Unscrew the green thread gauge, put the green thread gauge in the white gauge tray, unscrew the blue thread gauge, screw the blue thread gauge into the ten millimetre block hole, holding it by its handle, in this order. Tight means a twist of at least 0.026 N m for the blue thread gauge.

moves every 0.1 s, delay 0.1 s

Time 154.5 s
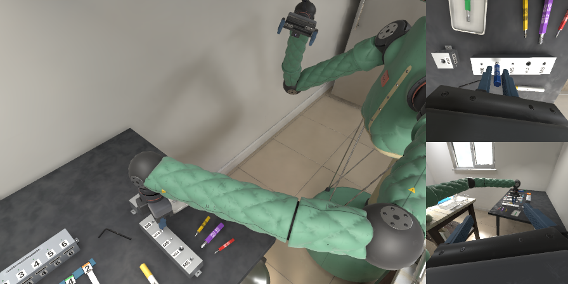C542 R573607507464507407408478534110e614716608 L462680365500600500563500422022e581620321

L502498501500443501500e494501505
L502499501500445500500
L501497501500446500500e492501507
L501498501500456500500
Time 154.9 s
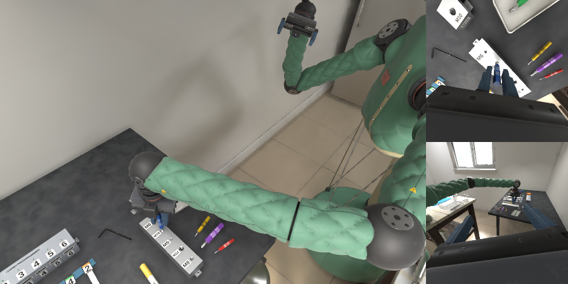C542 R573607507464507407408478534110e615715607 L462680365500600500600500495022e581620321

L501498501500470501500
L501497501500482501500
L502497501500490500500
L502498501500495500500e493500506
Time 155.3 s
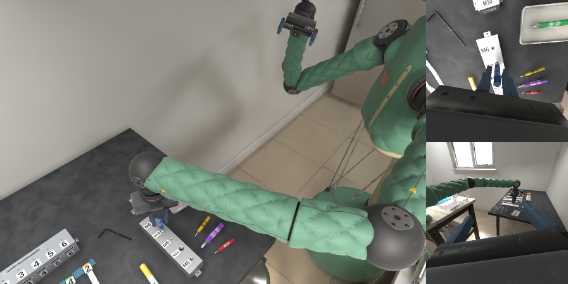C542 R573607507464507407408478534110e614715608 L462680365500600500594500535022e582620321

L501498501e494498506
hold
L501498501500500500486
hold
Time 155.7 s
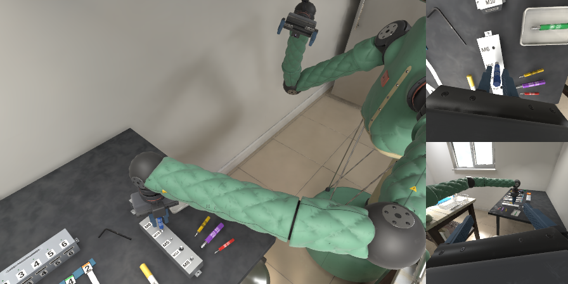C542 R573607507464507407408478534110e614716608 L462680365500600500592500538022e582619321

hold
hold
L501498500500502500500
L501498500500519500500
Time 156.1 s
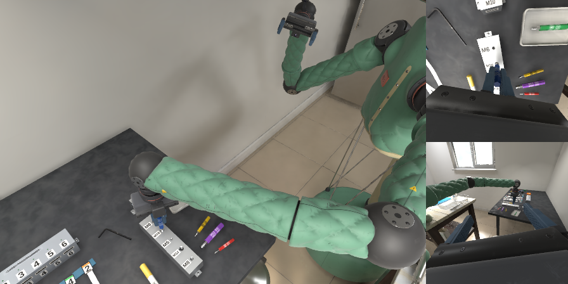C542 R573607507464507407408478534110e614716608 L462680365500600500593500538011e582619321

L501498500500541500500
L501498500500553500500e493503506
L501498500499556500500
L501498500499556500500
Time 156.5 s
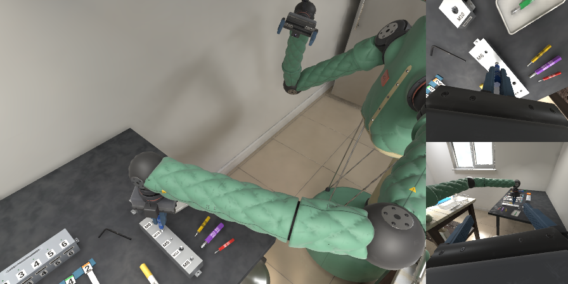C542 R573607507464507407408478534110e614715608 L462680365500600500598500479011e581619321

L501498500500557500500e494501506
L501498500500556500500
L501498500499556500500
L500498501500556500500e494502506
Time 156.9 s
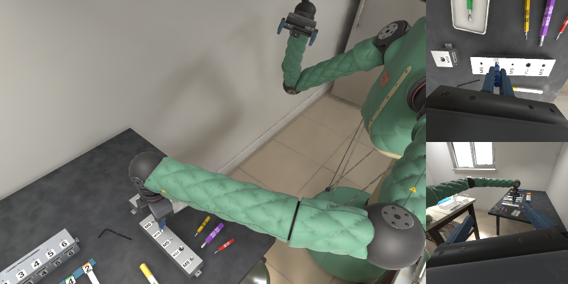C542 R573607507464507407408478534110e613716608 L462680365500600500549500413011e581620321

L500498501500555500500
L500498501500556501500
L500498501500556500500e494503506
L500498501500557500500
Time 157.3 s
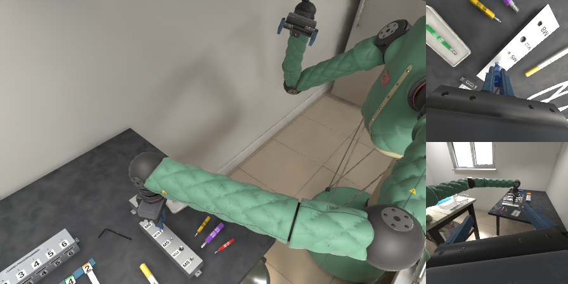C542 R573607507464507407408478534110e614716607 L462680365500600500468500405011e581620321

L500498501500555501500e495502505
L501498501500556501500
L501498501500556500500e493503506
L501498502500555500500
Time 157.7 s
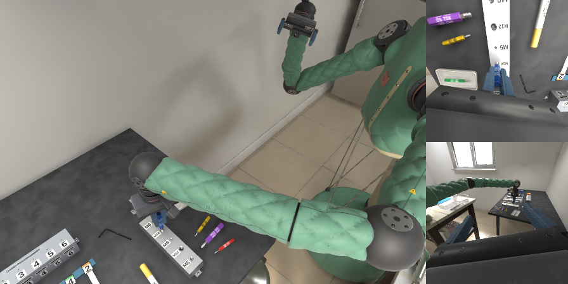C542 R573607507464507407408478534110e614716608 L462680365500600500408500460011e581621321

L501498502500556501500e492503506
L501498502500556500500
L501498502500556500500e494502506
L501498502500556500500
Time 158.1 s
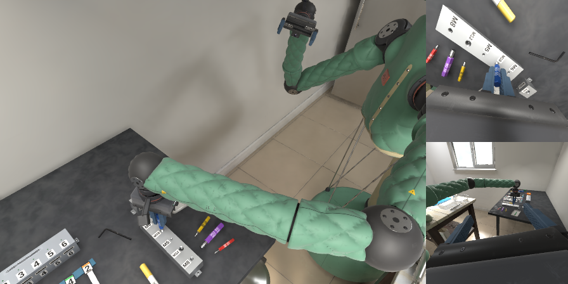C542 R573607507464507407408478534110e615715607 L462680365500600500409500542011e581621321

L501498501500555500500e493503506
L502498501500555500500
L502498501500555500500e493502506
L502498501500547500500
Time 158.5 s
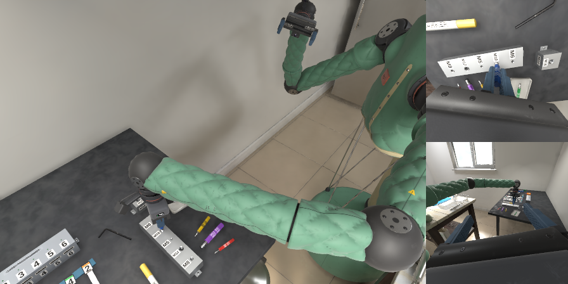C542 R573607507464507407408478534110e615715607 L461680365500600500470500596011e581621321

L502498501500534500500
L502498501500520500500
hold
L502498501500501500500
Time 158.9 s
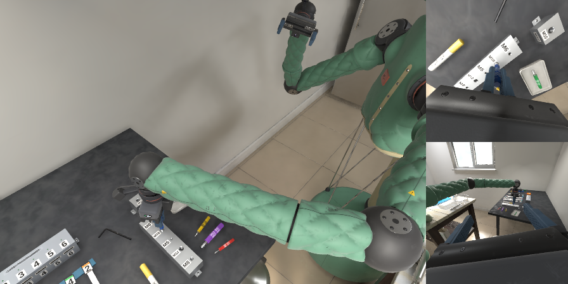C542 R573607507464507407408478534110e615715608 L461680365500600500514500599011e581622321

hold
L502498501500499500511
hold
hold
L501498501500500500500
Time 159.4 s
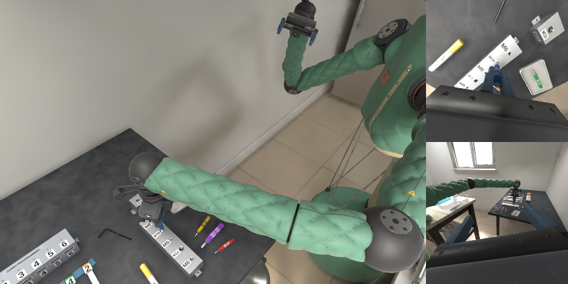C542 R573607507464507407408478534110e615715607 L462680365500600500514500599022e581622321

L501498501500499500500
L501498501500481500500e494500506
L501498501500459500500
L501497501500447500500e494500506
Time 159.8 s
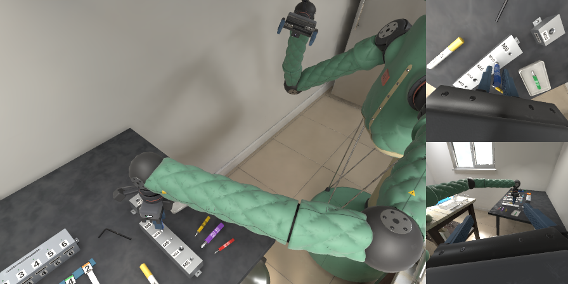C542 R573607507464507407408478534110e615715607 L462681365500600500503500600022e581621321

L501497501500444500500
L501497500500445500500
L501498501500444500500e494500506
L501498501500443500500
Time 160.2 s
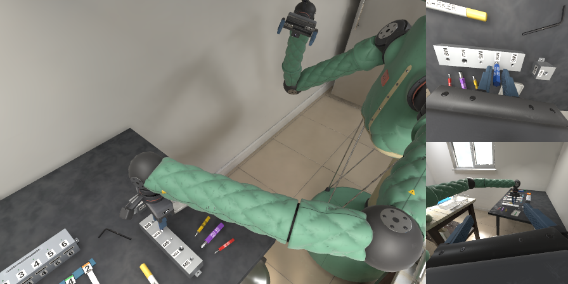C542 R573607507464507407408478534110e614716608 L462680365500600500430500571022e581621321

L501497501500445500500
L502499501500445500500e493501506
L502498501500444500500
L501497501500445500500
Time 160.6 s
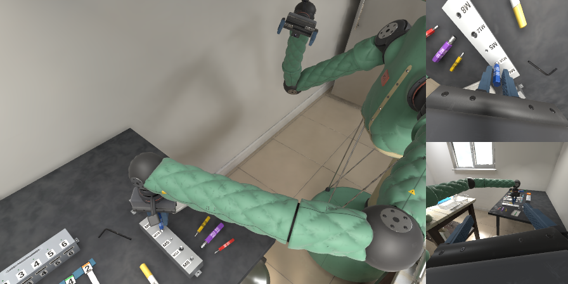C542 R573607507464507407408478534110e614716608 L462681365500600500400500494022e581621321

L501499500500445500500e493502506
L501498501500444500500
L501497501500445500500e494501506
L502498501500446500500
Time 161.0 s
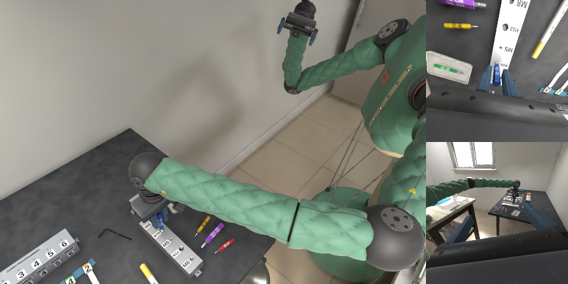C542 R573607507464507407408478534110e615715607 L461680365500600500438500421022e581620321

L501497501500445500500e494499506
L501498501500444500500
L501498501500444500500
L502498501500444500500e493502506
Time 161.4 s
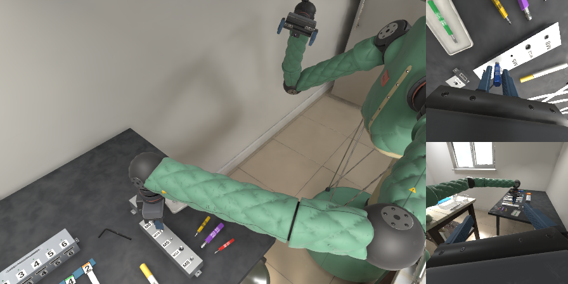C542 R573607507464507407408478534110e614716608 L462680365500600500505500400022e581620321

L501498500500445500500
L501497501500444500500e494499506
L501498501500444500500
L501497501500444500500
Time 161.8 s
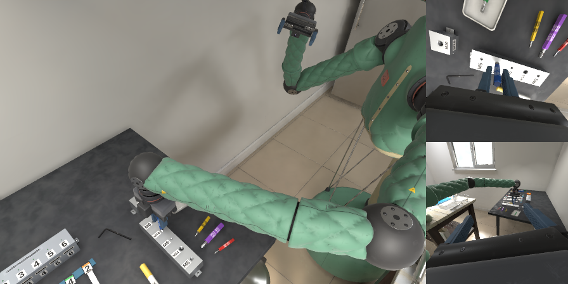C542 R573607507464507407408478534110e614716608 L462681365500600500584500446022e581619321

L502499500500445500500e495501505
L501498501500456501500
L501497501500470501500
L502498501500482500500
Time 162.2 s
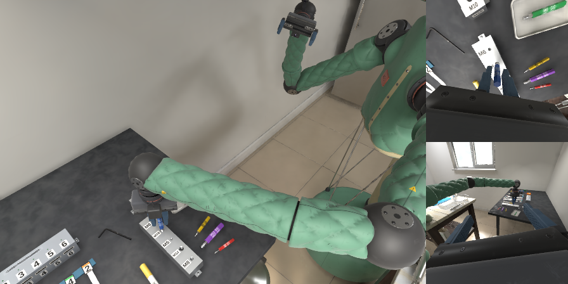C542 R573607507464507407408478534110e614716608 L462681365500600500599500513022e581619321

L502498500500489500500
L501498501500495500500
hold
hold
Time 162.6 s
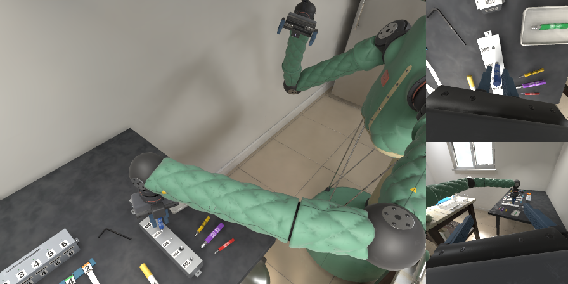C542 R573607507464507407408478534110e614716608 L462680365500600500593500538022e582619321

L501498501499500500487
hold
L501497501500500500500
hold
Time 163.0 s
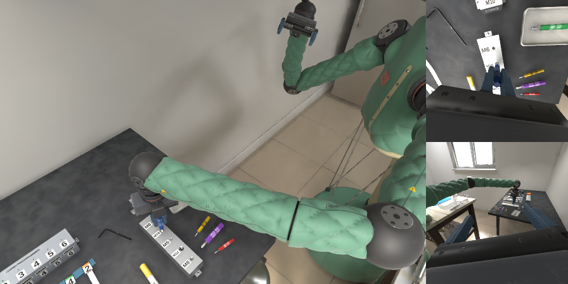C542 R573607507464507407408478534110e614716608 L462681365500600500593500538012e581619321

L501497500500502500500
L501497500500518500500
L501497500500538500500e493503506
L501497500500549500500
